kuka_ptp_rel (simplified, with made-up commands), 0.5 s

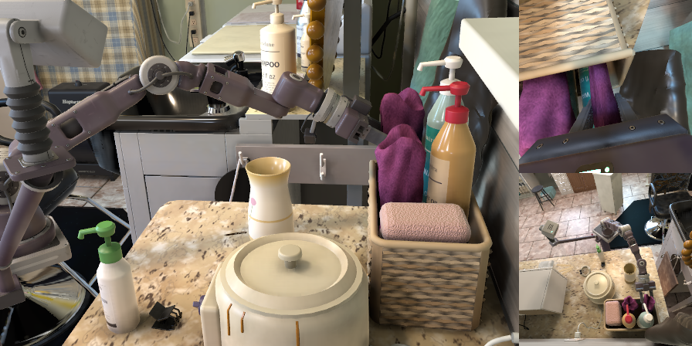R joints 11 60 -14 59 -66 14 86, 804 -316 225, 67 -56 -48, 64 77 0, 42. Camera 30 -1035 645, 47 78 -41, 84 -54 -5

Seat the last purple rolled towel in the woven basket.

PTP_REL {A1 0.37, A2 1.36, A3 0.61, A4 -0.97, A5 0.28, A6 0.31, A7 -0.62}
GRIP(36.6)
